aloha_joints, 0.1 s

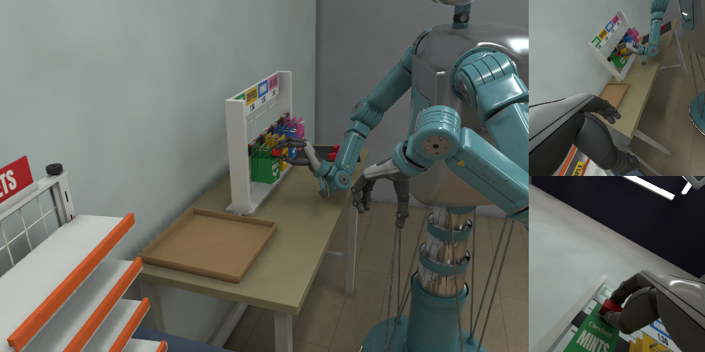R joints 42 23 -95 73 -92 -96 128, 508 -115 204, 100 1 6, -6 3 100, 10, tips 17 35 123, 24 60 126, 11 60 124. L joints -21 45 53 129 91 -98 -35, 271 412 273, 0 0 -100, -71 71 0, 70, tips 15 -4 125, 24 -89 126, 7 -90 126. Torso joints 375. Base. Camera 410 1203 703, 10 -91 -40, -99 -10 -4
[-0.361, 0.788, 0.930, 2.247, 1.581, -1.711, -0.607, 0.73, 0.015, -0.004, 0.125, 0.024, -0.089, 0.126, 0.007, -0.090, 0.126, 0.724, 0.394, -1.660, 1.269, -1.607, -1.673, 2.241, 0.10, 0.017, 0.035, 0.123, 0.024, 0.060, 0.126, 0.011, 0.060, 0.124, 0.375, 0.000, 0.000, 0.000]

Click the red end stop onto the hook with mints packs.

[-0.354, 0.798, 0.914, 2.240, 1.576, -1.704, -0.602, 0.73, 0.015, -0.005, 0.125, 0.024, -0.089, 0.126, 0.007, -0.090, 0.126, 0.741, 0.376, -1.645, 1.208, -1.587, -1.653, 2.281, 0.00, 0.021, 0.072, 0.104, 0.020, 0.039, 0.116, 0.005, 0.042, 0.115, 0.375, 0.000, 0.000, 0.000]
